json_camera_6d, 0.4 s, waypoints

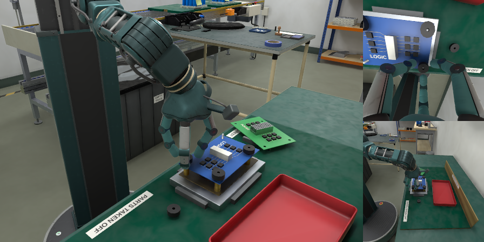R 10 68 616, 0 89 45, -91 19 -38, 36, tips 0 -26 153, 22 13 153, -23 13 152. Base. Camera 428, 0 -89 -46
{"arm": {"position": [0.010, 0.068, 0.616], "rotation": [0.422, 0.412, -0.808, -0.907, 0.191, -0.376], "gripper": 0.036, "thumb": [0.000, -0.026, 0.153], "index": [0.022, 0.013, 0.153], "middle": [-0.023, 0.013, 0.152]}, "base": [0.000, 0.000, 0.000]}

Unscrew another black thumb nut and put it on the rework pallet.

{"arm": {"position": [0.011, 0.069, 0.617], "rotation": [-0.167, 0.451, -0.877, -0.986, -0.073, 0.150], "gripper": 0.025, "thumb": [0.000, -0.020, 0.153], "index": [0.017, 0.010, 0.153], "middle": [-0.019, 0.011, 0.153]}, "base": [0.000, 0.000, 0.000]}
